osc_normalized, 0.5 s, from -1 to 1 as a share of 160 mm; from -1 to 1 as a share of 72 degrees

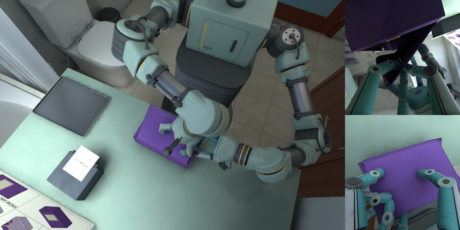R 500 -16 115, -5 -23 -97, -77 -61 19, 89, tips 0 -53 146, 41 22 146, -48 31 146. L 489 23 132, -9 -94 -32, 99 -4 -17, 3, tips 0 9 143, 13 -5 145, -5 1 141. Base. Camera 702 17 745, -38 -11 -92, -37 93 4

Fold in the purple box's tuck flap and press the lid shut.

[0.017, 0.013, -0.003, 0.003, 0.003, 0.009, 0.46, 0.000, 0.007, 0.002, 0.019, 0.012, 0.011, 0.000, 0.004, 0.004, 0.000, 0.000, 0.000, 0.000, 0.000, 0.000, 0.79, 0.000, -0.046, -0.035, -0.046, 0.026, -0.053, 0.045, 0.031, -0.052, 0.000, 0.000, 0.000]
